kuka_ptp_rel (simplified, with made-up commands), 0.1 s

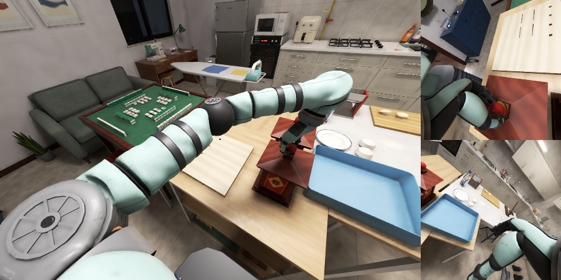R joints 93 103 -48 131 -129 119 -146, 378 -323 427, -1 0 -100, 92 -40 -1, 81, tips 13 -10 103, 18 89 104, 3 90 105. L joints 96 18 -64 54 149 -145 -102, 541 11 245, 29 -22 -93, 76 -54 36, 23, tips 13 -18 104, 18 -53 105, 4 -55 106. Torso joints 259. Base. Head 33 38. Camera 122 45 611, 59 43 -68, 54 -84 -6

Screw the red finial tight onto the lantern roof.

R: PTP_REL {A1 -0.33, A2 -0.02, A3 -0.11, A4 0.15, A5 0.01, A6 -0.39, A7 0.34}
L: PTP_REL {A1 -0.27, A2 0.56, A3 -0.54, A4 1.94, A5 -3.27, A6 0.74, A7 -12.25}
L: GRIP(8.7)
SET_torso({t1 1.6})
